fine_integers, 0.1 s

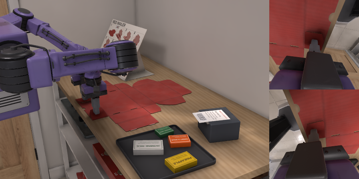R 399 40 22, 1 0 -100, 99 -12 1, 0. L 418 203 22, 2 0 -100, -99 12 -2, 0. Base. Camera -72 -1025 596, 49 78 -39, 84 -54 -3
39872,3952,2196,23525,20778,103,0,41819,20336,2179,-20801,23423,-214,0,0,0,0

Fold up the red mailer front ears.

39821,2940,3883,23535,20871,-48,5,42008,21284,3964,-20857,23478,-46,25,-9,0,4
